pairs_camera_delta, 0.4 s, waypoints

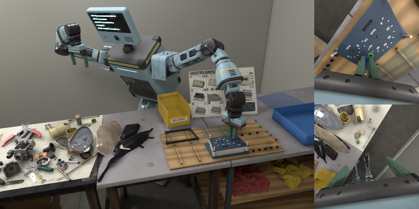R -475 -250 1468, 7 89 46, -81 -22 55, 110. L 387 160 1221, 7 88 46, -63 -32 71, 11. Base. Camera 792, -7 -89 -46

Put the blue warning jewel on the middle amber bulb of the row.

R: position x=+0 y=-1 z=+0 rotation rx=+0.1 ry=+0.0 rz=+0.0 | L: position x=+0 y=+2 z=+1 rotation rx=+0.1 ry=+0.0 rz=+0.3 grip=-11 | base forward=-1 left=+0 turn_left=+0.0
